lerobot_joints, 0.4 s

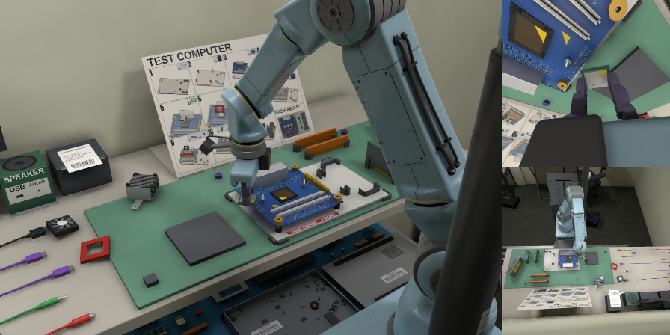R joints -34 22 -22 119 0 48 125, 464 111 77, 0 0 -100, -72 69 0, 29. Torso joints 464. Base. Camera -257 564 625, 73 -46 -50, -55 -84 -2
{"j1.pos": -33.6, "j2.pos": 22.2, "j3.pos": -22.5, "j4.pos": 118.9, "j5.pos": -0.2, "j6.pos": 47.8, "j7.pos": 124.5, "grip.pos": 40, "t1.pos": 464.1, "forward.pos": 0.0, "left.pos": 0.0, "turn_left.pos": 0.0}

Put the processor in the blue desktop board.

{"j1.pos": -31.2, "j2.pos": 22.7, "j3.pos": -34.4, "j4.pos": 122.1, "j5.pos": 7.2, "j6.pos": 47.2, "j7.pos": 145.8, "grip.pos": 29, "t1.pos": 464.1, "forward.pos": 0.0, "left.pos": 0.0, "turn_left.pos": 0.0}
